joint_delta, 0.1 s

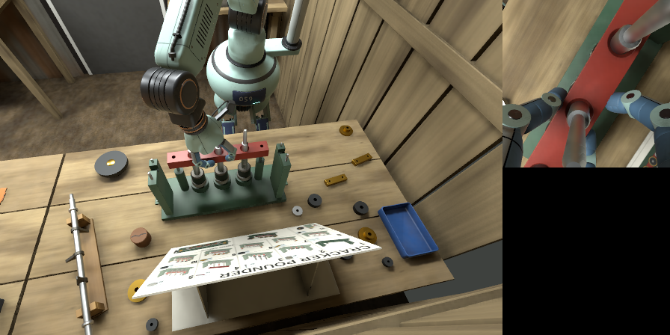R joints 24 33 79 15 74 -33, 475 -167 173, -14 27 -95, 99 5 -13, 40, tips 0 -29 152, 23 15 147, -23 15 147. Torso joints 238. Base. Camera 872 -172 685, -55 13 -82, 18 98 4

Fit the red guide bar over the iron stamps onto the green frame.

R497513480492521511486t500524492i498483495m502484496 B500500500
